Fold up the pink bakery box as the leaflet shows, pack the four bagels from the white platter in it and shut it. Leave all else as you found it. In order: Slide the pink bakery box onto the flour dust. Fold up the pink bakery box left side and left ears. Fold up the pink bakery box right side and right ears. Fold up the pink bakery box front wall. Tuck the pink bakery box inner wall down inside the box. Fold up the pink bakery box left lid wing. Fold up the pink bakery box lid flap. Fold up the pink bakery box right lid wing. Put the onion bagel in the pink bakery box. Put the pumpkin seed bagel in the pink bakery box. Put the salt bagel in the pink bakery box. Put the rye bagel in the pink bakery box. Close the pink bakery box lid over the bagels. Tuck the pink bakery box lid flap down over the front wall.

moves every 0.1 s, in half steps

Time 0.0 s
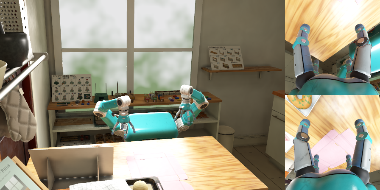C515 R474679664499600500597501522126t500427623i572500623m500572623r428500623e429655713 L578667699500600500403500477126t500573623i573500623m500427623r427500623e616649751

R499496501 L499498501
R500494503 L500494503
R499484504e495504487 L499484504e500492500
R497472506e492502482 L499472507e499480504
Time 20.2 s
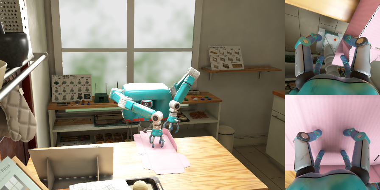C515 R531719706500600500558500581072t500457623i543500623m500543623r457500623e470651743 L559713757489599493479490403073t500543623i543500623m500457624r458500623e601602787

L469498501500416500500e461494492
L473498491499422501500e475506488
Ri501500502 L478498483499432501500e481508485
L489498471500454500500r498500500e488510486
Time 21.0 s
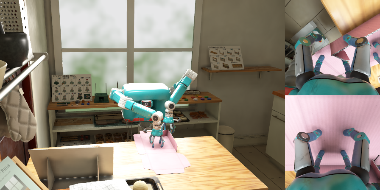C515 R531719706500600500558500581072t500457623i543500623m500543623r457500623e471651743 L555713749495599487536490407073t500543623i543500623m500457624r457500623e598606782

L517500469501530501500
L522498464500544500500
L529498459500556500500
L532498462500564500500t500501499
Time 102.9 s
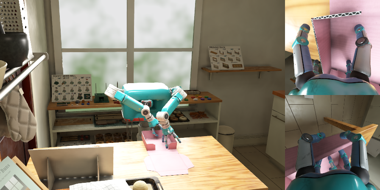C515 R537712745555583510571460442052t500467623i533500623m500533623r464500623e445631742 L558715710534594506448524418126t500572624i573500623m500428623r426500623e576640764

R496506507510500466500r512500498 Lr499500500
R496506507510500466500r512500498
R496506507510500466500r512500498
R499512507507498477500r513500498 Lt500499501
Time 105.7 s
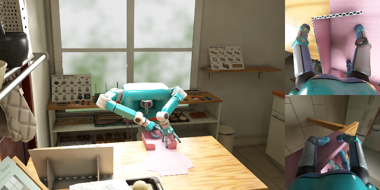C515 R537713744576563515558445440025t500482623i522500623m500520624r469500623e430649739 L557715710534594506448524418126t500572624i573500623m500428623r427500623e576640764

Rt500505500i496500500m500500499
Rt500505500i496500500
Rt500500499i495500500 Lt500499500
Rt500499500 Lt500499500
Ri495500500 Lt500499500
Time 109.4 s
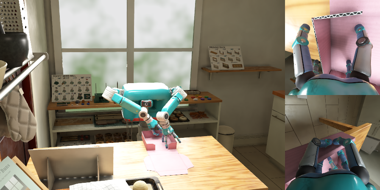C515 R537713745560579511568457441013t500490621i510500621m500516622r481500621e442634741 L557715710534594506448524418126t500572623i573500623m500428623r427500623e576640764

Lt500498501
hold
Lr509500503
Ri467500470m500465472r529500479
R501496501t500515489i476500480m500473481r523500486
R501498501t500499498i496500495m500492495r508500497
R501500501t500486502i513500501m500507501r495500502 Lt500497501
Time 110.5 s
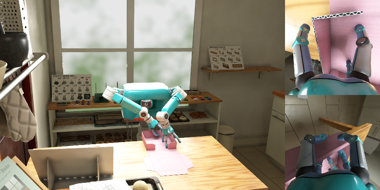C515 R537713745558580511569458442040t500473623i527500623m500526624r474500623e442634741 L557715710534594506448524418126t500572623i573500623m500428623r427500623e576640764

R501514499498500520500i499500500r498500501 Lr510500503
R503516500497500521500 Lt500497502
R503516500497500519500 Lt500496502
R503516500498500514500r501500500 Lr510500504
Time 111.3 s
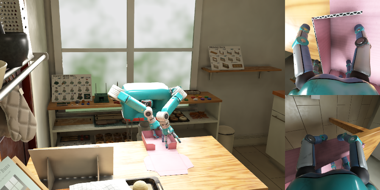C515 R537718745543590508576469443038t500474623i525500623m500526623r473500623e452631742 L557715710534594506448524418126t500572624i573500623m500428623r427500623e576639764

Rr503500500 Lt500498501
Rt500503500i496500500m500496500r501500500
R500500500t500504500i495500500m500495500 Lt500498500
Rt500504500i495500500 Lt500499500
Rt500504501i495500500m500501500 Lr511500504
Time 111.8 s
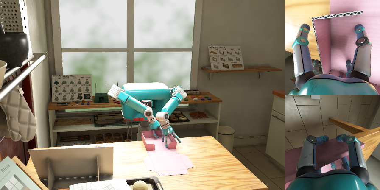C515 R537718744543590508576469443032t500478623i521500623m500523624r473500623e453631742 L557715710534594506448524418126t500572623i573500623m500428623r427500623e576640764

Rt500504501i495500500m500501500
Rt500505500i495500500
Rt500506500i494500500
Rt500506500i494500500
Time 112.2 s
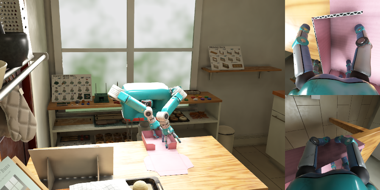C515 R537718745543590508576469443027t500484623i515500624m500525624r473500623e452631742 L557715710534594506448524418126t500572623i573500623m500428623r427500623e576640764

Rt500505500i494500500
R500500500t500506500i494500500
Rt500506500i499500500
Rt500507496i489500494m500488496r512500496
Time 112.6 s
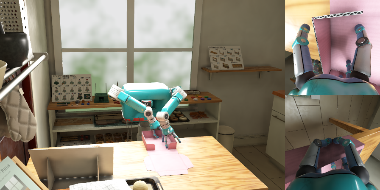C515 R537718745543590508576469443022t500489624i512500624m500525624r473500623e452631742 L557715710534594506448524418126t500572623i573500623m500428623r427500623e576640764

Rt500518487i472500479m500470483r530500484
Rt500527477i463500465m500459470r541500471
Rt500521483i470500473m500469478r529500481
Rt500522482i468500469m500467475r529500479
Rt500524479i465500464m500464471r532500475
Rt500525478i464500461m500463468r534500473
hold
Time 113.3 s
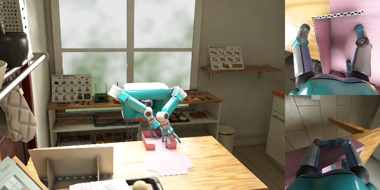C515 R537718745543590509576469443010t500494620i507500621m500517621r483500620e453631742 L557715710534594506448524418126t500572623i573500623m500428623r427500623e576640764

Lt500498501
Lr511500503
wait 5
Lr512500504
Rm501463468r534500474
Rt501524479m501463468 Lt500499500
Rt501524479m502463468
Rt501524479m502463468
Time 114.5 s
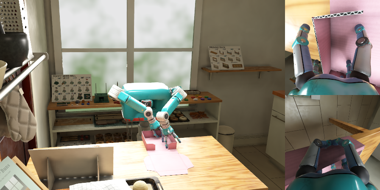C515 R537718745543590508576469443010t500494620i507500621m500517621r483500620e453631742 L557715710534594506448524418126t500572623i573500623m500428623r427500623e576640764

R498496496501500499500t501524479m502463468 Lr512500505
R498496496502500489500t501524479m502463468
R496498496503500479500t501524479m502463468 Lt500498501
R496498496506500473500t501524479i464500462m502463467
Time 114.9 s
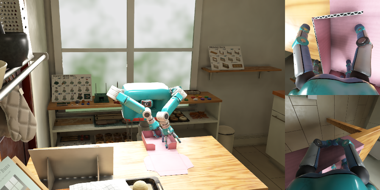C515 R537718745550586510573464443010t500494620i507500621m500517621r483500620e449633741 L557715710534594506448524418126t500572623i573500623m500428623r427500623e575640764

R497500494506500473500t501524479m502463467r533500475
R497504494505502480500t501524479i464500461m502463466
R497508494505502486500t501524479m502463466 Lt500497501
R497514494505502486500t501524479m502463466
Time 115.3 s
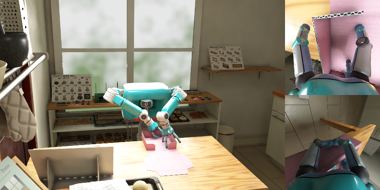C515 R537718745559580512570458442010t500494620i507500621m500517622r483500620e444638740 L557715710534594506449524418126t500572623i573500623m500428623r427500624e575640764

R497522494504502484500t501524479m503463466
R497526494503502481500t500525478m500463467r534500472 Lr512500503
R497530494 Lt500497502
R497532494506504481500 Lt500496502
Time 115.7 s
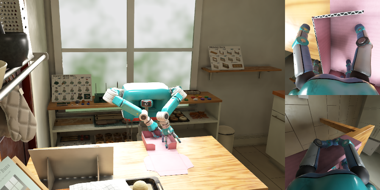C515 R537718745559580512570457443010t500494620i507500621m500517622r483500620e443639740 L557715710534594507449524417126t500572623i573500623m500428623r428500623e575640764

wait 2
Rt500523480i465500465m500465470r532500475
Rt500518486i471500474m500471479r526500483 Lr511500504
Rt500515489i475500480m500476484r520500488 Lt500497501
Rt500512492i479500485m500480488r517500491
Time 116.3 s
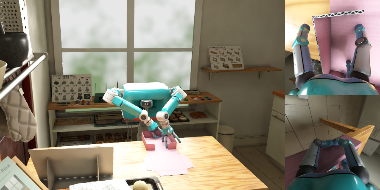C515 R537718745559580512570457443010t500493620i507500621m500517622r483500620e443639739 L557715710534594506449524417126t500572624i573500623m500428623r428500623e575640764

Rt500510493i481500487m500483490r514500493
Rt500509495i483500489m500485492r512500495
Rt500508495i485500490m500487492r510500495
Rt500508496i486500491m500488493r509500496 Lt500498501
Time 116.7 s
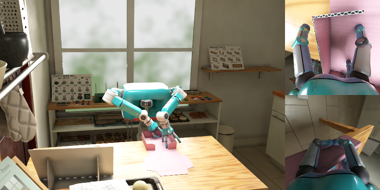C515 R537718745560579513570457443011t500492621i508500622m500517622r483500620e442640739 L557715710534594506449524417126t500572624i573500623m500428623r428500623e575640764

Rt500507496i487500492m500489494r508500497
hold
Rm500490494r507500497 Lt500498500
Rt500506496i488500492 Lt500499500
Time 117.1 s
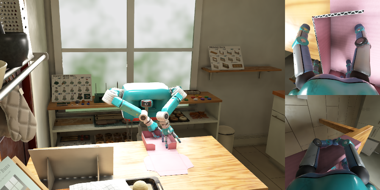C515 R537718745560579514570456443012t500492621i508500622m500517622r483500620e442641739 L557715710534594506449524417126t500572624i573500623m500428623r428500623e575640764

Rt500506497i488500493m500490495
R496532496512508487500r506500498 Lr511500504
R494532495522508490500
R494530497527508492500i488500493m500491495
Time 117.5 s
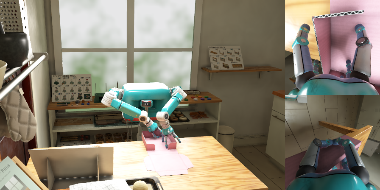C515 R538718745560577519569461440011t500492621i508500622m500517621r483500620e440646738 L557715710534594506449524417126t500572623i573500623m500428623r428500623e575640764

R494530497524508492500
R494530500517506494500
hold
Lr510500504
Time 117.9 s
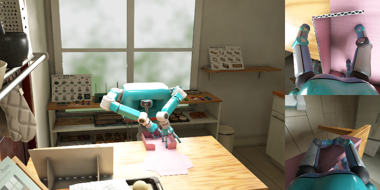C515 R538718745562574524568464436010t500492621i509500622m500515620r484500620e437651738 L557715710534594507449524417126t500572623i573500623m500428623r428500623e575640764

hold
hold
R493526502507504493500
R493522502506506484500
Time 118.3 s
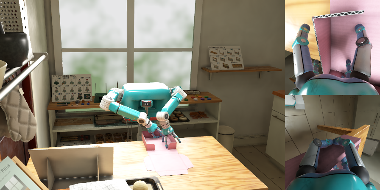C515 R537718745565573524566462436010t500492621i510500623m500515620r484500620e436652738 L557715710534594507449524417126t500572623i573500623m500428623r428500624e575640764

R493518502506506481500 Lr510500503
R493516502506506481500
hold
Lr510500503
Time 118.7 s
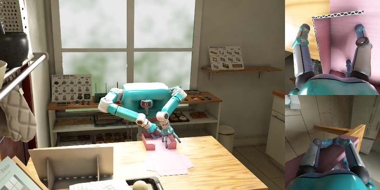C515 R537718745568569525565459436011t500491622i510500623m500515620r483500621e433655738 L557715710534594506449524418126t500572623i573500623m500428623r427500623e575640764

R496518502505508488500
hold
hold
R496516502504508487500i487500492m500494497r505500497 Lr510500503
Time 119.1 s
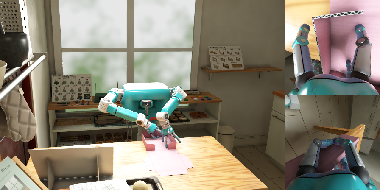C515 R537718745569568525564459435011t500491622i510500623m500515620r483500621e433656739 L557715710534594506449524418126t500572623i573500623m500428623r427500623e575640764

R494514500505508483500t500506497i488500493m500495498r504500498
R493512502506508478500t500505497i489500493m500496498r503500498 Lt500498501
R493510502507510477500i490500494
R493510502506510478500m500497499r503500498
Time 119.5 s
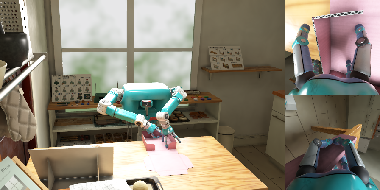C515 R537717745572564526562457434011t500490622i510500623m500515620r482500621e430659739 L557715710534594506448524418126t500572623i573500623m500428623r427500623e575640764

R493512502503510479500t500505497
R493514502r503500499
R492516500i491500495m500498499 Lr510500504
Lt500499500
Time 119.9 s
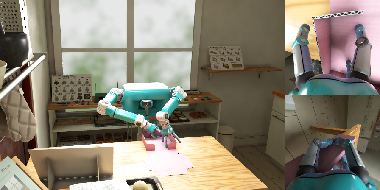C515 R538717745573563526561456435011t500490622i510500623m500515620r482500621e430660739 L557715710534594506448524418126t500572624i573500623m500428623r427500623e575640764

hold
hold
R494520503506510478500t500504497i492500495m500499499r502500499
R496522504506512476500t500504498r501500500
R496524504506512473500t500503498i493500496m500500499 Lt500498501
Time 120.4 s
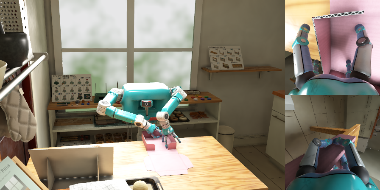C515 R538717745574562526560455434012t500490622i510500623m500515620r482500621e429661739 L557715710534594506448524418126t500572623i573500623m500428623r427500623e575640764

R496528504506512473500m500500501
R496530504i494500496r501500499e469558513
Re469558513
Rt500503499 Lt500497501
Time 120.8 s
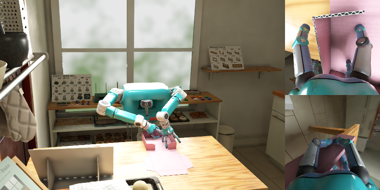C515 R538717745575561526560455434013t500489622i511500623m500516621r482500621e429661739 L557715710533594506449524418126t500572623i573500623m500428623r428500623e575640764

hold
hold
R496514504499508486500t500502499i497500498r500500501 Lt500491501i491500500m500508500r511500500
R496500502493508496500t500500499i499500500r500500501 Lt500487500i487500500m500512500r513500500
R497488500490508496500t500498500i501500500m500501500r498500500e503450500 Li488500500m500511500
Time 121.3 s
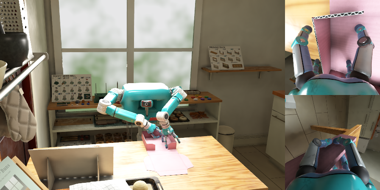C515 R537717745572565524562455436014t500489622i512500623m500516622r481500621e431658739 L557715710533594506448524418124t500571622i565500624m500434624r428500621e576640764

R497478500486508501500t500497500i503500500m500503500r497500500e513428501 L505520507t500486501i489500499m500510499r516500501
R501472501482508508500t500496500i504500500m500504500r496500500 L503504508t500487502i488500500m500511500r518500503
R503470500482506511500t500489500i512500499m500509500r491500500 L505482507t500489501i488500500m500511500r519500503
R503456500487504515500t500487500i514500500m500513501r488500501 L503444506t500492501i488500500m500512500r517500502
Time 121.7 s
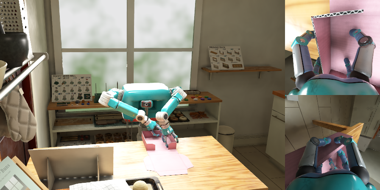C515 R537712745569571515563452440023t500484623i516500623m500520622r477500621e435641740 L557714710536593507449526418097t500558623i552500623m500447623r443500623e575639764

R502444504491498522500m500509501r491500501 L499408504499502499500t500495500i495500500m500510500r513500500e499440516
R508434512486484528500t500494500m500503501r496500501 L509406502491508510500t500495500i495500500m500505500r505500500e533426520
R517434523479468532500t500497501r502500501 L524422500483512525500t500493500m500503500r505500500e579422529
R521460536473450527500 L538452500475516539500t500491500r504500500e615434537
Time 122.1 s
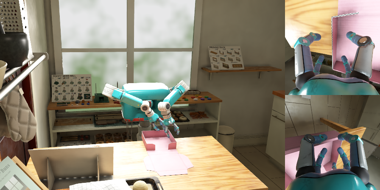C515 R538700747552584513578459453042t500473623i527500623m500528623r469500622e443627743 L559697710529596499443516419082t500551623i545500623m500455623r453500623e583624769

R523486543471436517500 L541474500470520548500t500495500i488500499m500512498r513500499
R522502547471432511500 L541488500468522550500t500480497i467500491m500533491r534500491
R525502547472430510500 L542488498467522548500t500497500i501500500m500499500r499500500
R525502550472430510500e559500510 L544488499466522550500r491500501
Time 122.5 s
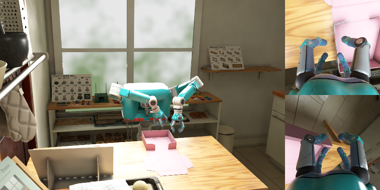C515 R543699756535592516593464506042t500472623i528500623m500527623r472500623e455627744 L567692709491596475433475430048t500536622i525500620m500475620r475500620e612619779

R523502548471430511500e563492517 L541488500467524551500t500507501
R523500548471430511500e563492520 L540490498468524550500
R523500548472430510500e565492524 L541494497470522548500
R523502548471430508500 L537520498474518541500t500501500
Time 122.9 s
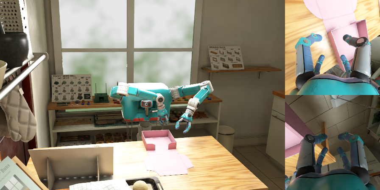C515 R548699766520597510577478560042t500472623i528500623m500527623r472500623e469625748 L575690708451577459439436452072t500543623i543500623m500457623r457500623e636632792

R522500547473436508500 L528544499480514531500
R513500528483460506500 L514534499488508516500
R503498508
R497498503500498500500 L497498500499500501500
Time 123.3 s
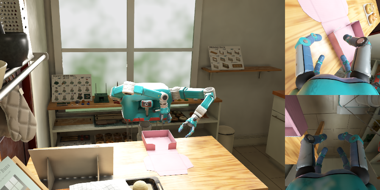C515 R551700772513599503555490583042t500472623i528500623m500527623r472500623e477625752 L579696707439565455447424463073t500543623i543500623m500457623r457500623e642644795

hold
hold
hold
hold
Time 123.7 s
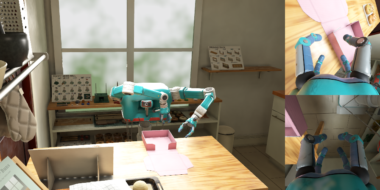C515 R551700772513599503555490583042t500472623i528500623m500527623r472500623e477625751 L579696707438565455447424463073t500543623i543500623m500457623r457500623e642645795

B503500500
B512500500
B524500500
R501500496 B536500500
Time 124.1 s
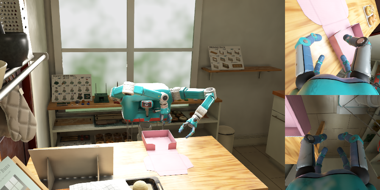C515 R552700767514599503555490583042t500472623i528500623m500527623r472500623e478625746 L580696702438565455447424463073t500543623i543500623m500457623r457500623e643644789

B546500500
L500498500 B554500500
B560500500
B562500500
